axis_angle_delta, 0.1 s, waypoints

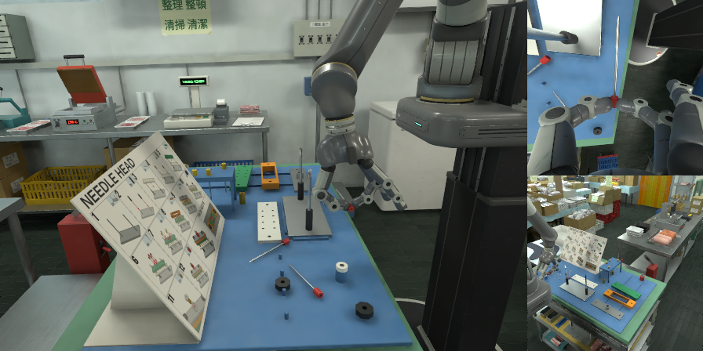R 357 231 123, -17 4 -98, -98 -8 17, 5, tips 0 -17 158, 30 95 176, 0 12 160, -30 99 175. Base. Camera 541 902 458, 1 -94 -35, -100 0 -3

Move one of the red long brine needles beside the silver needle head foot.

position: 0.0 0.0 -8.0; rotation: 0.08 -0.08 0.99 4.0; gripper: 0.0; thumb: 0.0 0.4 -0.1; middle: 0.0 -0.6 -0.3; ring: 0.0 0.0 0.0
base: 0.0 0.0 0.0
